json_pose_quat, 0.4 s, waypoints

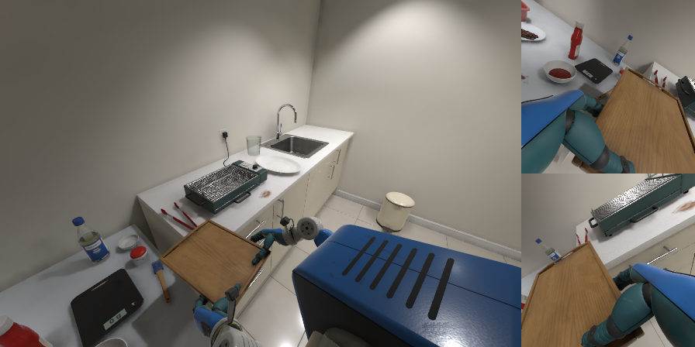R 425 -339 956, 18 86 -47, 86 -37 -35, 80, tips 17 0 126, 19 97 125, 4 94 125. L 394 -190 955, 51 -72 -47, -64 -68 35, 82, tips 16 3 124, 20 -95 125, 4 -93 125. Base. Head -46 29. Camera 114 -63 1494, 61 -63 -48, -72 -70 0
{"right": {"position": [0.425, -0.339, 0.956], "rotation": [0.399, -0.762, -0.393, -0.326], "gripper": 0.080, "thumb": [0.017, 0.000, 0.126], "index": [0.019, 0.097, 0.125], "middle": [0.004, 0.094, 0.125]}, "left": {"position": [0.394, -0.190, 0.955], "rotation": [0.325, 0.826, -0.228, 0.400], "gripper": 0.082, "thumb": [0.016, 0.003, 0.124], "index": [0.020, -0.095, 0.125], "middle": [0.004, -0.093, 0.125]}, "base": [0.000, 0.000, 0.000], "head": [-0.800, 0.498]}

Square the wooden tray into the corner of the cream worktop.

{"right": {"rotation": [0.397, -0.760, -0.397, -0.327], "gripper": 0.069, "thumb": [0.015, 0.006, 0.126], "index": [0.020, 0.091, 0.127], "middle": [0.004, 0.093, 0.125]}, "left": {"position": [0.394, -0.193, 0.956], "rotation": [0.322, 0.825, -0.234, 0.400], "gripper": 0.081, "thumb": [0.015, 0.003, 0.124], "index": [0.021, -0.092, 0.125]}, "base": [0.014, -0.092, -0.006]}
